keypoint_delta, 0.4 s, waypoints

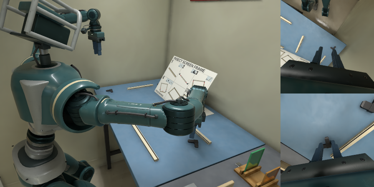R 248 533 680, 0 100 -1, 17 1 99, 27. L -252 254 1080, 1 100 0, -68 0 73, 31. Base. Camera 1436, 1 44 90, 100 -1 0

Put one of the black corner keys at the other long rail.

R502543498500500501500500501 L500500500 B500500500
